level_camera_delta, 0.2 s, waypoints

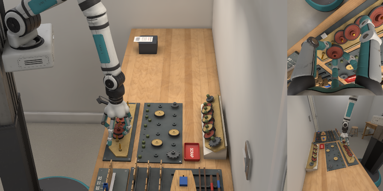R -149 1103 1530, 0 100 0, 100 0 -3, 44, tips 0 -30 144, 92 -30 144, 18 24 145, -18 25 145, -93 -30 144. Base. Camera 1173, -2 52 85, 100 4 0

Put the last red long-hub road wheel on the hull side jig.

R492508498500500500486t500526485i498501501m484479487r517477486l504501501 B500500500
